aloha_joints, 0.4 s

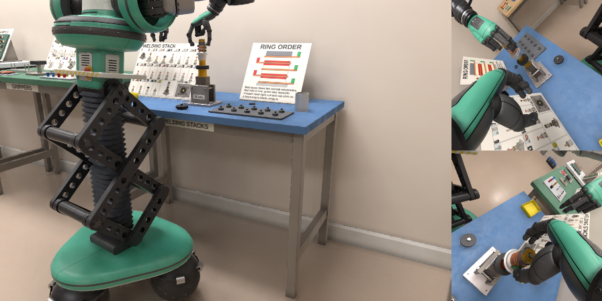R joints 106 37 -93 90 130 -75 -64, 464 -43 1022, 0 0 -100, -38 92 0, 58, tips 15 10 125, 24 84 126, 7 84 126, -9 40 65, -21 39 59. L joints 75 61 -49 101 113 -90 -50, 455 216 1040, 0 0 -100, 0 100 0, 36, tips 15 -21 124, 24 -73 126, 6 -72 125, -10 -40 66, -21 -39 60. Torso joints 240. Base. Camera -790 -1147 1049, 76 58 -30, 61 -79 -1
[1.301, 1.070, -0.850, 1.757, 1.967, -1.567, -0.874, 0.38, 0.015, -0.021, 0.124, 0.024, -0.073, 0.126, 0.006, -0.072, 0.125, -0.010, -0.040, 0.066, -0.021, -0.039, 0.060, 1.859, 0.652, -1.616, 1.565, 2.267, -1.308, -1.111, 0.61, 0.015, 0.010, 0.125, 0.024, 0.084, 0.126, 0.007, 0.084, 0.126, -0.009, 0.040, 0.065, -0.021, 0.039, 0.059, 0.240, 0.000, 0.000, 0.000]

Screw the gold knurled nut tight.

[1.301, 1.070, -0.850, 1.757, 1.968, -1.567, -0.874, 0.38, 0.015, -0.021, 0.124, 0.024, -0.073, 0.126, 0.006, -0.072, 0.125, -0.010, -0.040, 0.066, -0.021, -0.039, 0.060, 1.858, 0.644, -1.614, 1.567, 2.266, -1.304, -1.102, 0.61, 0.015, 0.010, 0.125, 0.024, 0.084, 0.126, 0.007, 0.084, 0.126, -0.010, 0.039, 0.065, -0.021, 0.039, 0.059, 0.240, 0.000, 0.000, 0.000]
